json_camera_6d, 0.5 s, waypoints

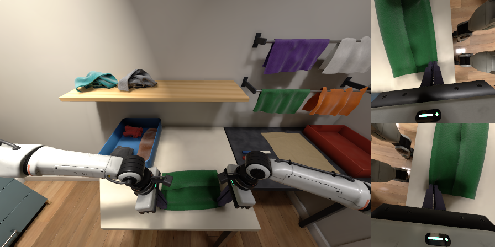R 145 317 503, -23 78 59, -4 -61 79, 4. L -88 324 495, 23 77 60, 3 61 -79, 3. Base. Head 0 38. Camera 577, 0 -79 -61
{"right": {"position": [0.145, 0.317, 0.503], "rotation": [-0.973, -0.156, -0.167, -0.038, -0.611, 0.790], "gripper": 0.004}, "left": {"position": [-0.088, 0.324, 0.495], "rotation": [0.974, -0.199, -0.112, 0.034, 0.611, -0.791], "gripper": 0.003}, "base": [0.000, 0.000, 0.000], "head": [-0.002, 0.659]}

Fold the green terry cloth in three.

{"right": {"position": [0.146, 0.285, 0.498], "rotation": [-0.976, -0.165, -0.141, -0.043, -0.492, 0.870], "gripper": 0.004}, "left": {"position": [-0.090, 0.291, 0.489], "rotation": [0.972, -0.225, -0.068, 0.053, 0.491, -0.870], "gripper": 0.003}, "base": [0.000, 0.000, 0.000], "head": [-0.003, 0.659]}
